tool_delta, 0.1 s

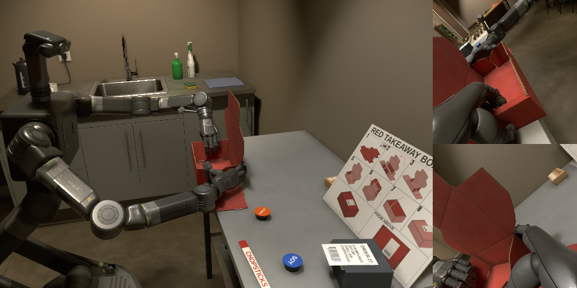R 8 608 1179, -19 5 98, 98 0 19, 96, tips 28 -25 115, 21 117 117, 4 118 118, -12 119 114, -29 119 91. L -63 637 1386, 1 100 -7, -23 7 97, 26, tips 16 -29 123, 21 -69 124, 4 -71 125, -12 -71 121, -28 -69 109. Base. Camera 1530, -1 40 92, 100 3 0

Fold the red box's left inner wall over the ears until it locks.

R492500501500499498499t487501501i500499500m500501499r500500500l500500501 L500502498501500500488t500493498i500506499m500506499r500500500l500502500 B500500500
